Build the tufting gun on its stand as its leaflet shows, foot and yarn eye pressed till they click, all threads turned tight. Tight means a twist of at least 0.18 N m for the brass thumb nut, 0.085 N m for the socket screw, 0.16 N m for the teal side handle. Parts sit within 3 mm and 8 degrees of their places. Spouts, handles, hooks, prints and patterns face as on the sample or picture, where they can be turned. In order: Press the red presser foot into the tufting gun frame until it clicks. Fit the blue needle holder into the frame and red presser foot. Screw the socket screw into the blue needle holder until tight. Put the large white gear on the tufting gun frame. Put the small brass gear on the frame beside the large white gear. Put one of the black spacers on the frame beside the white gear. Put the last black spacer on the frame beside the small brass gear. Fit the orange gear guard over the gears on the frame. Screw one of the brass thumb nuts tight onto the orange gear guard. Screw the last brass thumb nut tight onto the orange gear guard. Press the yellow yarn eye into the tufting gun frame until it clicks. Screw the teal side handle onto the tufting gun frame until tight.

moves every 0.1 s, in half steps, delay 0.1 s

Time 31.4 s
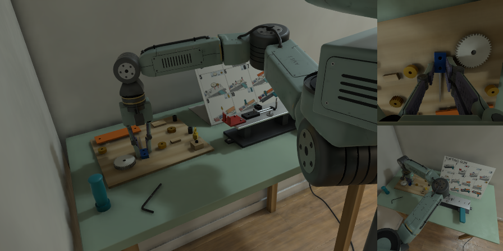C527 R456606427500600500404500471021e547539427

hold
hold
R502482500
R506460501500496500500
R527436505500484500500
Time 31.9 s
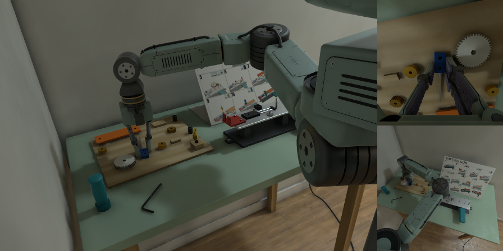C527 R456605427500600500404499471021e547539427

R553426511500470498500e549468491
R578430517500454498500e574474491
R593444518500442498500e588486491
R605454520500436500500e597494487
R609464521500434498500e599506485
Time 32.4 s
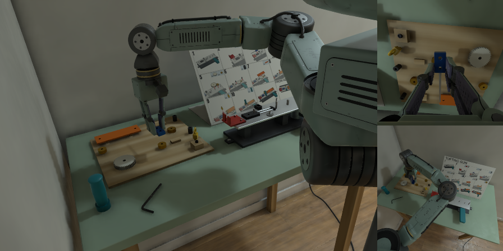C527 R471588430500600500418500443021e562533425

R611472521500434498500e596516481
R611480521498432498500e593520477
R614484523498432498500e591528474
R607488522500434498500e585510465
R601492521500438498500e580496457
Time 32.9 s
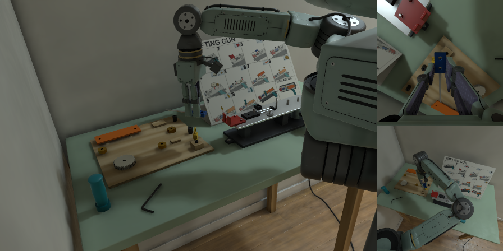C527 R500580435499600500465500406021e588537420

R591494518500444498500e570494457
R586500517500448498500e563488454
R586502517500448498500e561496455
R578504515500452498500e554512462
R565508513500458500500e543508466
